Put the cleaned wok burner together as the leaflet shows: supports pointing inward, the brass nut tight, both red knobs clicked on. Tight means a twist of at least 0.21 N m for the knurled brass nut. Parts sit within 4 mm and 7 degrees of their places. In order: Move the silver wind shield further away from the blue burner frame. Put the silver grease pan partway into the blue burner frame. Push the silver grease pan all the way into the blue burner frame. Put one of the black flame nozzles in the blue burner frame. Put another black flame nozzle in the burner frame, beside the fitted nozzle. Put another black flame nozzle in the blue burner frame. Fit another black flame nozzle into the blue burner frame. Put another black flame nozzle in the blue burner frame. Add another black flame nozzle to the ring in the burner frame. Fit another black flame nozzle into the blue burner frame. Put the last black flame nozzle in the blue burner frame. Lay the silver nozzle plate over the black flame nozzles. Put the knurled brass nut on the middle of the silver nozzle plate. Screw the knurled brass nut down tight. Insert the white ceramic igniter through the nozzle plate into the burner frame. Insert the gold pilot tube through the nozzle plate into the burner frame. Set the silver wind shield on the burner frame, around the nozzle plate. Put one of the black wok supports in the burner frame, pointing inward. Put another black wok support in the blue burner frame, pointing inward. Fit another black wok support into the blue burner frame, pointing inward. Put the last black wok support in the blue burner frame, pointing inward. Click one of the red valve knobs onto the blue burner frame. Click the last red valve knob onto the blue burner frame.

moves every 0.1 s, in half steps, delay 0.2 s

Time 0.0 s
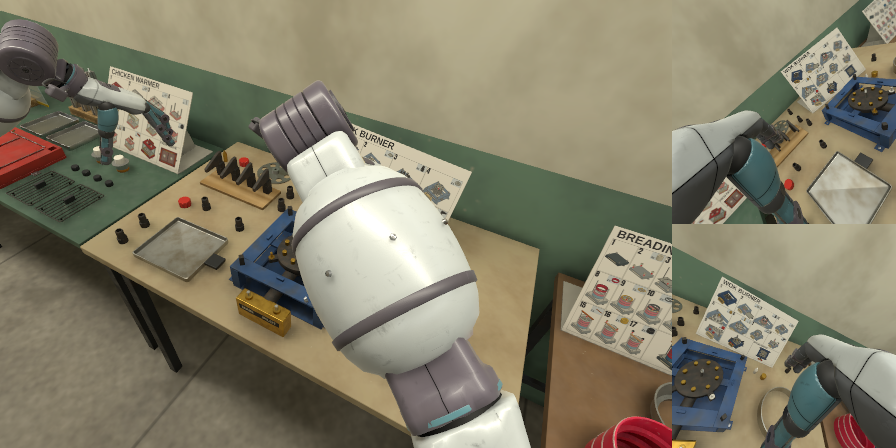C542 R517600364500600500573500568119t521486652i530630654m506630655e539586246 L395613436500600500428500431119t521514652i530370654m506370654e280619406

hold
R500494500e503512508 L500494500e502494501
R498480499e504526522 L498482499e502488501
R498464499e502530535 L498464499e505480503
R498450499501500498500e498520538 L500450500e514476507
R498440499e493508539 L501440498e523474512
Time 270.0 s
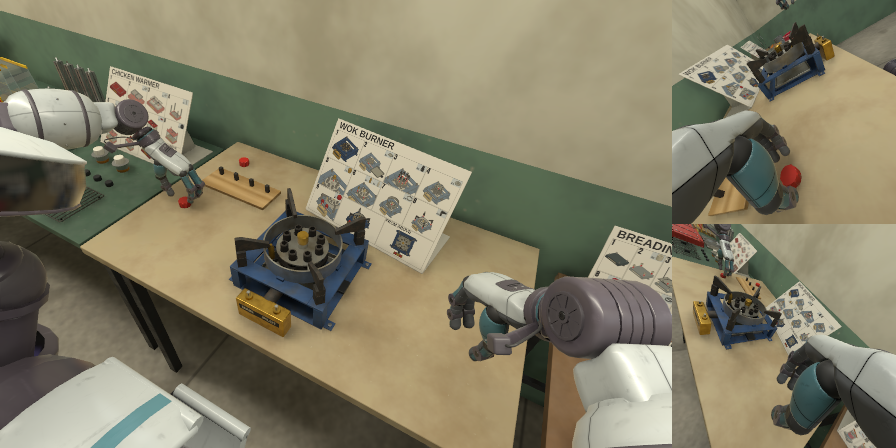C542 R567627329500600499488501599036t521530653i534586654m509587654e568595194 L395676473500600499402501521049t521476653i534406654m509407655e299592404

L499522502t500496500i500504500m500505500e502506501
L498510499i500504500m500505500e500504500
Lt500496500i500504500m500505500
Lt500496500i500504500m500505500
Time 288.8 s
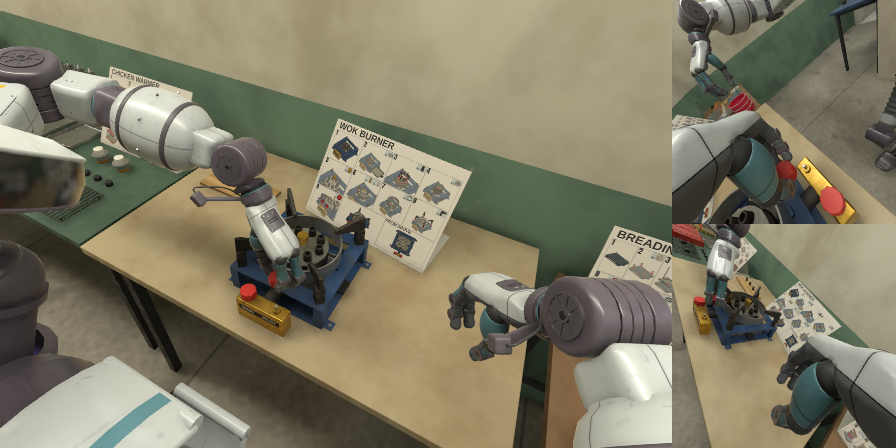C542 R567627329500600499488501599036t521530653i534586654m509587654e568594193 L481650373499600500428500569028t522467653i534419655m509418654e360577430

L502510492
L499506497500500500500
Lt504476493i497512496
hold
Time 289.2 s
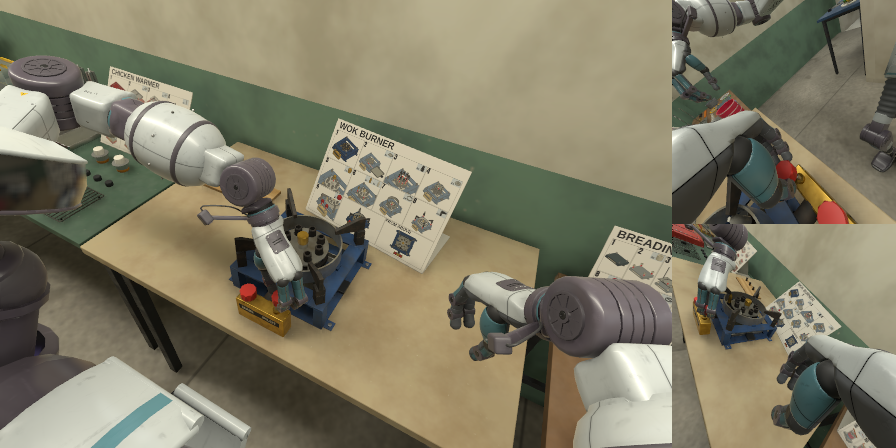C542 R567627329500600499488501599036t521530653i534586654m509587654e568595194 L482657368499600499432500574028t522467653i534419655m509418654e366581431

hold
L496500500
L492502498
L488504496
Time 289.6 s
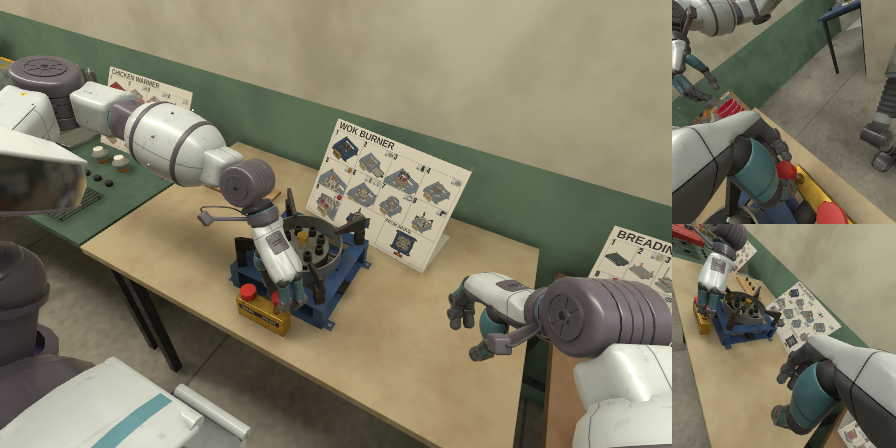C542 R567627329500600499488501599036t521530653i534586654m509587654e568595193 L482657368499600499432500573028t523467653i533419654m509418654e366581431

L489504494
L493506496
L496510498
L500514500
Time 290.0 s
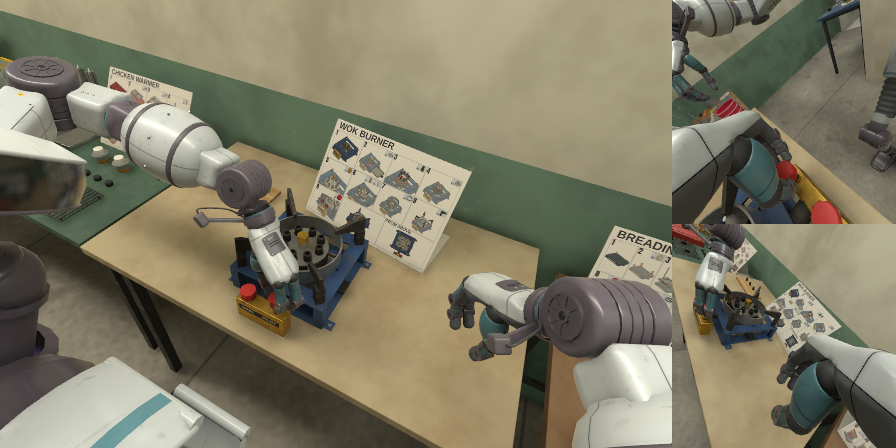C542 R567627329500600499488501599036t521530653i534586654m509587654e568595193 L480657367499600499432500573028t523467653i533419654m509418654e364581431

L500514500
L500512500
L500512500t502475493m500511496
L500512500
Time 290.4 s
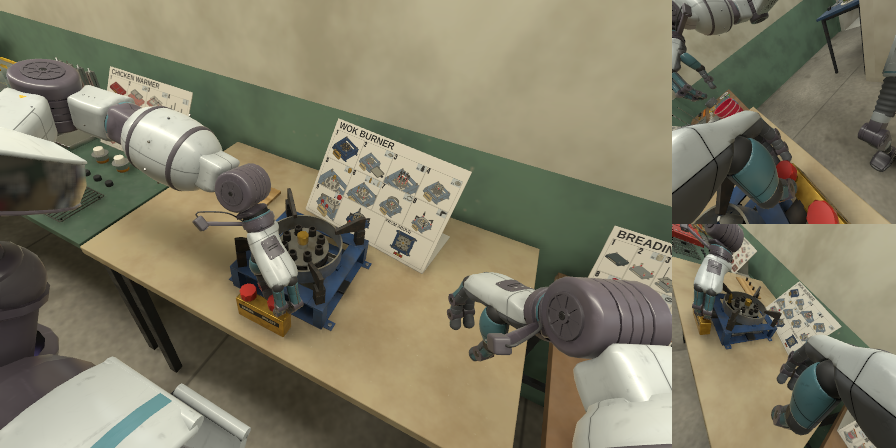C542 R567627329500600499488501599036t521530653i534586654m509587654e568595193 L480660367499600499432500573028t523467653i533419654m509418654e364582431

L500512500
L500512500
L500508500
hold
